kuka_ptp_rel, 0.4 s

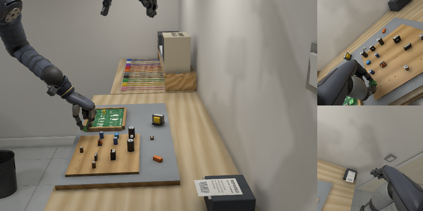R joints 104 12 -74 82 -114 96 -115, 591 12 528, 0 0 -100, 100 0 0, 96, tips 15 -12 123, 21 106 124, 4 106 125, -13 107 122, -28 104 102. L joints -43 45 -7 134 -7 -60 64, 285 315 80, 0 0 -100, -95 -31 0, 2, tips 15 -34 125, 16 -57 126, 6 -44 67, -10 -41 59, -22 -40 53. Torso joints 833. Camera 878 -753 585, -26 91 -34, 96 27 -2

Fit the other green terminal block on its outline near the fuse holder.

R: PTP_REL {A1 0.03, A2 0.01, A3 0.03, A4 -0.07, A5 0.03, A6 0.00, A7 -0.07}
L: PTP_REL {A1 -20.59, A2 5.31, A3 21.22, A4 -5.33, A5 8.10, A6 18.29, A7 0.85}
L: GRIP(0.4)
